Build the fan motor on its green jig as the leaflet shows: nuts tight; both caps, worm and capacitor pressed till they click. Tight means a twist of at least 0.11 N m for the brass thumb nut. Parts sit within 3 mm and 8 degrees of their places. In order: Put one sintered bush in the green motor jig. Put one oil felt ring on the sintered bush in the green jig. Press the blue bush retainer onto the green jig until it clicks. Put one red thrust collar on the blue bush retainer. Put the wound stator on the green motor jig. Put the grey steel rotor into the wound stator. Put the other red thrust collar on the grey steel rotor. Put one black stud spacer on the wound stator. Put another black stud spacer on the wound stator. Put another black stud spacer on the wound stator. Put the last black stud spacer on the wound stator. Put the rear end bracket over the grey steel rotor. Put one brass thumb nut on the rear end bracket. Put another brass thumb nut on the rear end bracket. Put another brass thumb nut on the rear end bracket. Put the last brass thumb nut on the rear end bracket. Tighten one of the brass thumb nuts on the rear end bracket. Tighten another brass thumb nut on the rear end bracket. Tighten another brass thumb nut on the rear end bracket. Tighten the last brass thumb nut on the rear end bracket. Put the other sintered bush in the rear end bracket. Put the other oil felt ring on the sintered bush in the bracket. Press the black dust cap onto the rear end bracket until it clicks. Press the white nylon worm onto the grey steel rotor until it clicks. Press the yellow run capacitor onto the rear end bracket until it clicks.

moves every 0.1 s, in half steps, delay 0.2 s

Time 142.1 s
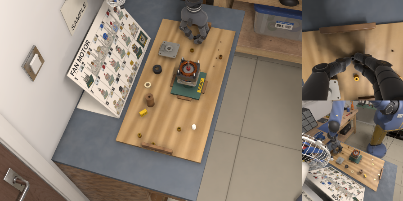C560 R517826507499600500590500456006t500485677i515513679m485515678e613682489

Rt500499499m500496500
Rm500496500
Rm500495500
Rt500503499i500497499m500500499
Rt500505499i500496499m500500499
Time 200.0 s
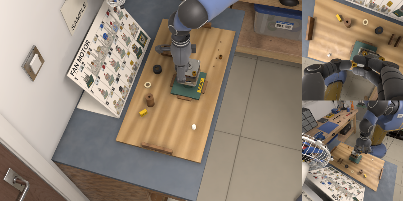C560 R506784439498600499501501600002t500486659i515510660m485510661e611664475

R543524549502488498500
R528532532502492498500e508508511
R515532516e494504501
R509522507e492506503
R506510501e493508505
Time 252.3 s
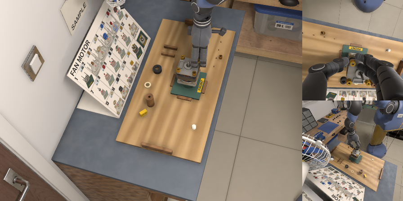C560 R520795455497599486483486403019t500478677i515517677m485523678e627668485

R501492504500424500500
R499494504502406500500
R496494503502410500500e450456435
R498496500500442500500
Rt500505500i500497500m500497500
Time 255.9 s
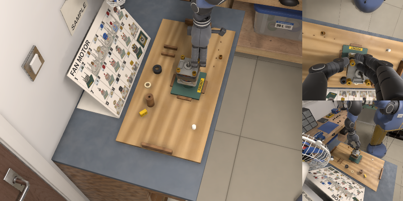C560 R520794455497599487482486403018t500479676i515517677m485520678e626669485

hold
R502496500500494500500
R500494502500460500500
R499492504500424500500
R497492505500406500500e453454441
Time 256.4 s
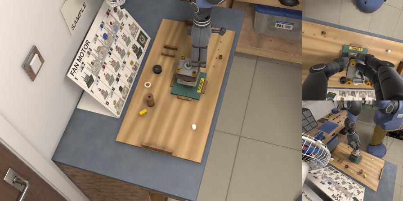C560 R520794455500599486502486401018t500479677i515519678m485519678e625667484

R496494503500410500500e453454437
R500496500500442502500
R502498500t500505500i500496500m500496500
Rt500506500i500495500m500495500
R504498501t500506500i500495500m500495500
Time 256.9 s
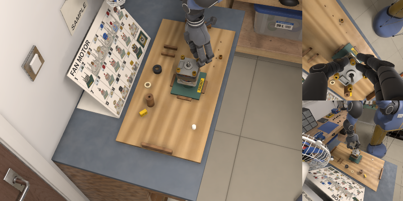C560 R519794456506599488551487415016t500480677i515519678m485519678e617658472

Rt500506500i500495500m500499500
Rt500506500i500495500
Rt500500499i500495500
Rt500500499i500495500
Rt500507498i500498499m500495498
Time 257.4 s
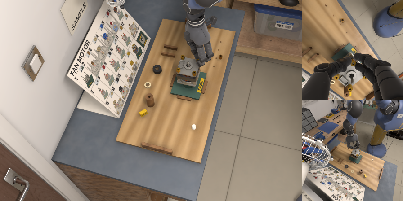C560 R519794456506599488551487415006t500486677i515510678m485517679e617658473

Rt500516494i500493496m500489496
Rt500522490i500488494m500484494
R504496497500504500500t500523488i500488494m500481492
R505498495500526500500i500491496m500480492
R507500495500550500500t500522489
R509500492500562500500
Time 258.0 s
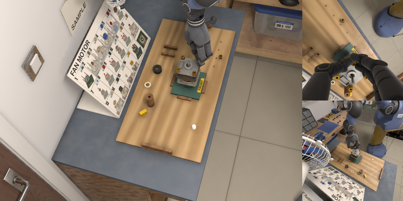C560 R519794456506599488548487413000t500489676i515501674m485517678e619659474

R509498492500566500500m500479491
R507498491500566498500e519536539
R507498491500562498500e514534532
R505498491500538500500e508524521
R505498491500514500500t500517492i500495497m500485494e500514510
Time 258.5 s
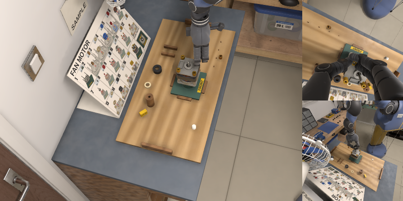C560 R520794456499599486494486401000t500489676i515500674m485517678e626668484

Rt500506497i500498499m500495498e492508503
Rt500499500i500501500m500501500
Rt500498500i500503500m500502500
Rt500498499i500504500m500504500
Rt500498499i500505500m500505500
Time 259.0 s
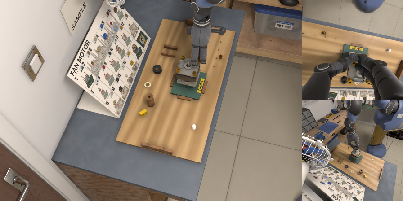C560 R520794455497599487483487402000t500486677i515501674m485517678e626669485

Rt500494499i500512502m500505500
R502498500t500493500i500513504m500501500
Rt500495500i500511503m500498500
Rt500499500i500507502
Rt500501500i500504501
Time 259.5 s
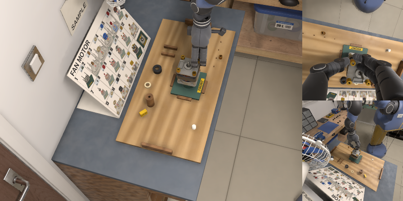C560 R520794455497599487483486402017t500479676i515514676m485522678e626669485

hold
Rm500499500
hold
Rm500499500
R504496499500494500500
R502494502500460500500
R500492502500424500500e464464457
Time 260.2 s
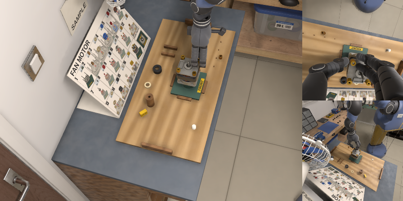C560 R520794455497599486484486402018t500479676i515519678m485519678e626669485

R498492502500408500500e453454441
R496494503500412502500e453458441
R498496502500442502500
R502498502t500503500i500497500m500496500
Rt500504500i500496500m500495500
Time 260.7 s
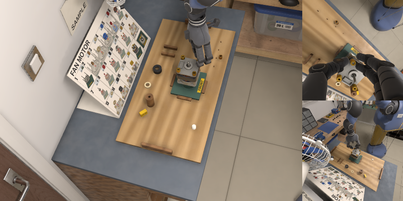C560 R519794456506599488550487414018t500479676i515519678m485519678e617658472

Rt500504500i500496500m500495500
R502496498500500500500t500504500i500496500m500500499
R502498498t500504500i500496500m500500499
Rt500504500i500496500
Rt500499500i500496500
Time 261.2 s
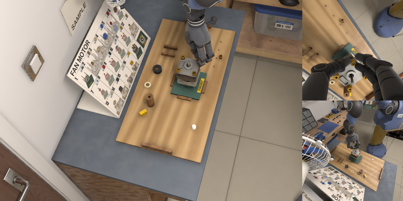C560 R519794456506599488551487415009t500484676i515514678m485517678e617658472

Ri500496500
Ri500496500
Rt500504499i500499499m500497499
Rt500510496i500495497m500493497
Rt500511496i500495497m500492497
R504496499500504500500
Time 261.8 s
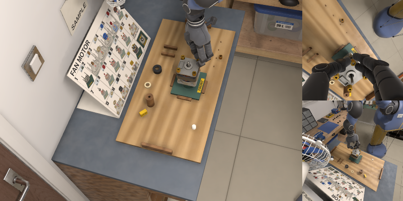C560 R519794456506599488551487415003t500486676i515507677m485517677e617658472

R506496497500526500500m500492497
R507498495500550500500i500498499m500491497
R507500495500562500500t500510496i500498499m500490497
R507498495500566500500t500512495i500496499m500489496
R505498493500566500500t500514494i500495498m500486495
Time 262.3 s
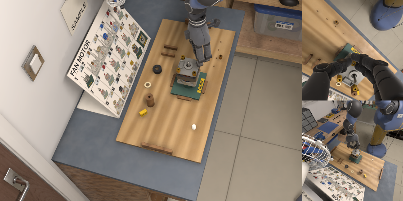C560 R520794456503599487523486404000t500488675i515503675m485517677e622663479

R505498493500560500500t500516492i500494497m500484494e518534533
R503498493500538500500t500518491i500493496m500483493
Rt500514493i500495497m500486495
Rt500505498i500499500m500496499
R503498495500500500500t500499500i500502501m500502500
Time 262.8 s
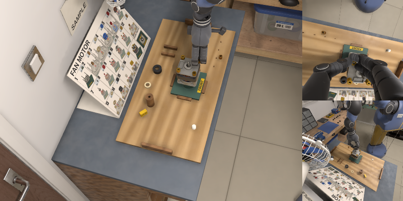C560 R520794455497599486482486403000t500488675i515500673m485516677e627669486

Rt500498500i500503501m500503500
Rt500497500i500505501m500504500
Rt500497499i500505500m500505500
Rt500495500i500512502m500503500
Rt500495501i500512503m500500501
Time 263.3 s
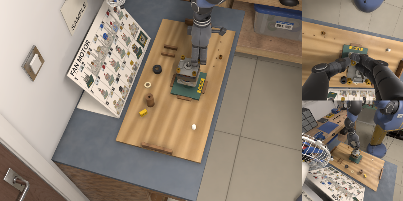C560 R520794455497599486482486403007t500484676i515505675m485520677e627669486

Rt500497501i500511503m500498501
hold
Rm500499500
hold
Ri500501500
